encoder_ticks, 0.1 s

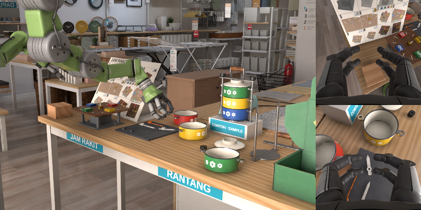R joints 0 7 46 35 -8 -98 -159, 597 -347 64, 13 -60 -79, -98 -21 0, 22, tips 18 -19 131, 18 19 131, -18 19 130, -18 -19 130. L joints 25 -30 77 60 73 -98 61, 569 235 207, 61 -46 -64, -60 -80 0, 40, tips 18 28 146, 18 -28 146, -18 -28 146, -18 28 146. Torso joints 761. Base. Camera -736 -1157 462, 82 53 -22, 54 -84 0
2046,2133,2568,2450,1962,936,244,22,18,-19,131,18,19,131,-18,19,130,-18,-19,130,2330,1710,2925,2730,2878,938,2746,40,18,28,146,18,-28,146,-18,-28,146,-18,28,146,761,0,0,2048

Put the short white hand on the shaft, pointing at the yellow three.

2047,2132,2568,2450,1963,938,238,22,18,-19,131,18,19,130,-18,18,130,-18,-19,130,2330,1710,2925,2731,2878,938,2746,40,19,28,146,18,-28,146,-18,-28,146,-18,28,146,761,0,0,2048
